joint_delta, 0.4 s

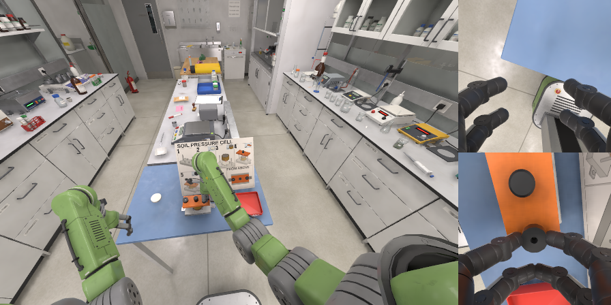R joints -27 25 17 73 115 154 151, 527 34 95, 0 0 -100, 99 -16 0, 19, tips 18 -17 146, 18 17 145, -18 5 142, -18 -4 141. L joints 33 -26 80 57 122 145 -162, 399 408 109, 0 0 -100, 33 -94 0, 56, tips 18 37 147, 18 -36 146, -18 -36 146, -18 36 146. Torso joints 768. Base. Camera 115 -8 771, 73 -9 -68, -12 -99 0

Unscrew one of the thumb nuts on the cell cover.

R504507549418560433033485t501536478i500453467m500464472r500535473 L500501499500500500500501t500500500i500500500m500500500r500500500 B500500500
